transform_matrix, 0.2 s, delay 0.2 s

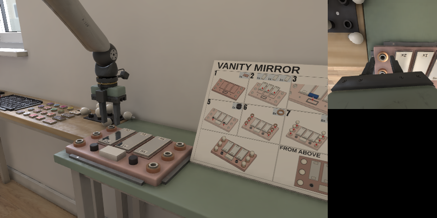R 408 407 778, 0 0 -100, 83 -56 0, 44. Base. Camera 489 -390 1061, 12 95 -30, 99 -13 -1
matrix: 0.559 0.829 0.002 0.408 0.829 -0.559 0.000 0.407 0.001 0.002 -1.000 0.778; gripper: 0.044
base: 0.000 0.000 0.000

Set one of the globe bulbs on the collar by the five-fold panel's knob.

matrix: 0.579 0.816 0.001 0.383 0.816 -0.579 0.001 0.478 0.001 0.001 -1.000 0.808
